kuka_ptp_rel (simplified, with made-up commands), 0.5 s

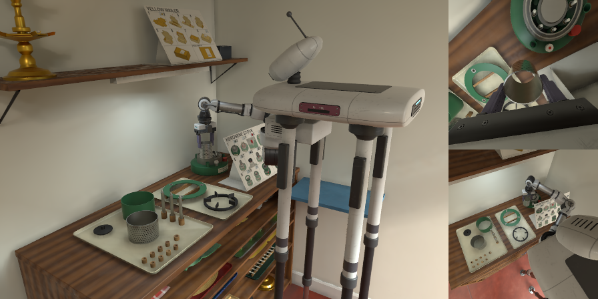R joints 65 102 -78 100 -75 99 55, 721 -111 1070, 0 1 -100, -30 -95 -1, 69. Torso joints 664. Base. Camera -401 1225 1613, 57 -76 -31, -80 -59 -2

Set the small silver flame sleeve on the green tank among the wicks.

PTP_REL {A1 -4.37, A2 0.52, A3 -3.66, A4 -23.49, A5 -3.41, A6 1.44, A7 -10.84}
GRIP(58.8)
